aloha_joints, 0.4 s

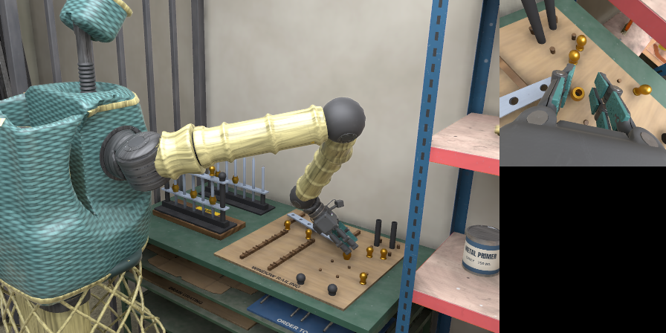R joints 114 48 28 115 -136 -73 138, 706 -464 68, 40 -58 -71, -82 -57 0, 37. Torso joints 775. Base. Camera -709 -1331 915, 69 65 -33, 69 -73 0
[1.985, 0.840, 0.489, 2.009, -2.369, -1.266, 2.414, 0.33, 0.775, 0.000, 0.000, 0.000]

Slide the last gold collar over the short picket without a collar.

[1.938, 0.830, 0.496, 1.987, -2.395, -1.257, 2.440, 0.33, 0.774, 0.000, 0.000, 0.001]
